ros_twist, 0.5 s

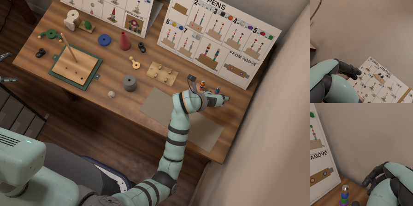R 603 -365 146, 56 8 -82, 17 -98 3, 18, tips 14 18 91, 14 61 91, 6 37 62. L 350 329 210, 72 -69 -1, -69 -72 -9, 81, tips 13 10 103, 18 -89 104, 3 -89 105. Base. Camera 141 -353 1368, 26 13 -96, 44 -90 -1

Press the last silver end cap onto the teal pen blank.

right_twist: {linear: {x: -0.100, y: 0.081, z: 0.075}, angular: {x: 0.00, y: 0.00, z: 0.00}}
right_gripper: {position: 0.019}
right_thumb: {thumb_x: 0.000, thumb_y: 0.000, thumb_z: 0.000}
right_index: {index_x: 0.000, index_y: 0.000, index_z: 0.000}
right_middle: {middle_x: 0.000, middle_y: 0.000, middle_z: 0.000}
left_twist: {linear: {x: 0.000, y: 0.000, z: 0.000}, angular: {x: 0.00, y: 0.00, z: 0.00}}
left_gripper: {position: 0.081}
left_thumb: {thumb_x: 0.000, thumb_y: 0.000, thumb_z: 0.000}
left_index: {index_x: 0.000, index_y: 0.000, index_z: 0.000}
left_middle: {middle_x: 0.000, middle_y: 0.000, middle_z: 0.000}
cmd_vel: {linear: {x: 0.000, y: 0.000}, angular: {z: 0.000}}
